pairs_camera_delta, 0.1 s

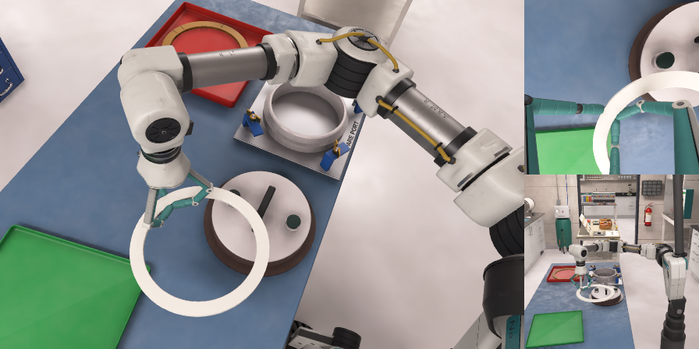R -181 70 773, -13 53 84, 63 70 -35, 16, tips 0 -19 164, 5 10 163, -7 11 163. Base. Camera 794, 10 -51 -85

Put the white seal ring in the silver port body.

position x=+65 y=-45 z=+26 rotation rx=+2.2 ry=-16.2 rz=-24.0 grip=-15 thumb thumb_x=+0 thumb_y=+18 thumb_z=-9 index index_x=-10 index_y=-13 index_z=-9 middle middle_x=+10 middle_y=-13 middle_z=-9 | base forward=+0 left=+0 turn_left=+0.0
